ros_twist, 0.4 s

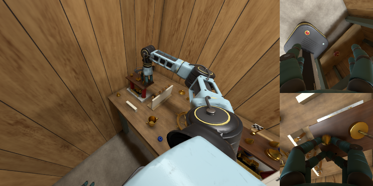R 491 -462 937, 0 0 -100, 94 -35 0, 17, tips 19 -17 130, 19 17 130, -19 6 127, -19 -6 127. L 240 171 709, 11 -37 -92, 67 -65 34, 112, tips 19 66 131, 19 -66 131, -19 -66 131, -19 66 131. Base. Head -42 45. Camera 112 -56 1374, 53 -47 -71, -67 -74 0

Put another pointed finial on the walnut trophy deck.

right_twist: {linear: {x: 0.000, y: 0.000, z: -0.003}, angular: {x: 0.00, y: 0.00, z: 0.00}}
right_gripper: {position: 0.002}
right_thumb: {thumb_x: 0.000, thumb_y: 0.000, thumb_z: 0.000}
right_index: {index_x: 0.000, index_y: 0.000, index_z: 0.000}
right_middle: {middle_x: 0.000, middle_y: 0.000, middle_z: 0.000}
right_ring: {ring_x: 0.000, ring_y: 0.000, ring_z: 0.000}
left_twist: {linear: {x: 0.000, y: 0.000, z: 0.000}, angular: {x: 0.00, y: 0.00, z: 0.00}}
left_gripper: {position: 0.112}
left_thumb: {thumb_x: 0.000, thumb_y: 0.000, thumb_z: 0.000}
left_index: {index_x: 0.000, index_y: 0.000, index_z: 0.000}
left_middle: {middle_x: 0.000, middle_y: 0.000, middle_z: 0.000}
left_ring: {ring_x: 0.000, ring_y: 0.000, ring_z: 0.000}
cmd_vel: {linear: {x: 0.000, y: 0.000}, angular: {z: 0.000}}
head: {pan: 0.00, tilt: 0.00}
